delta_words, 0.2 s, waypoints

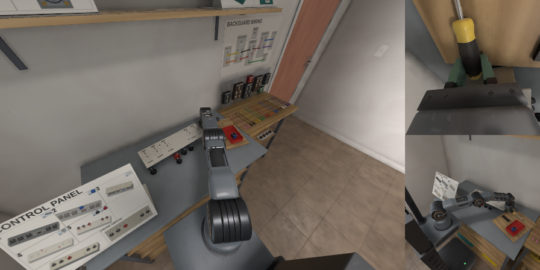R 13 716 795, -4 97 24, 36 24 -90, 33. Base. Camera 750, 0 71 71, 100 0 0

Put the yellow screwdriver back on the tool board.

R right 20 up 2 away 4 tipaway 1 close 9 B500500500
